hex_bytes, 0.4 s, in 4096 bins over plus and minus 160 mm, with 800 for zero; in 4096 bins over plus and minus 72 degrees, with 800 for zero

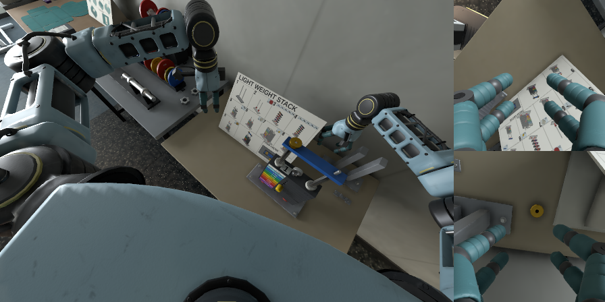R 427 551 307, -1 100 -1, -85 0 53, 51, tips 18 -34 131, 19 34 131, -19 33 131, -19 -34 131. L -54 386 371, -1 100 0, -7 0 100, 37, tips 19 27 131, 19 -26 131, -19 -27 131, -19 26 131. Base. Camera 714, 0 90 44, 100 0 0

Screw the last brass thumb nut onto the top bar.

832827BA38077F48BC894800800800800800800800800800800800800800800800800800800AC5800800800800800800800800800800800800800800800
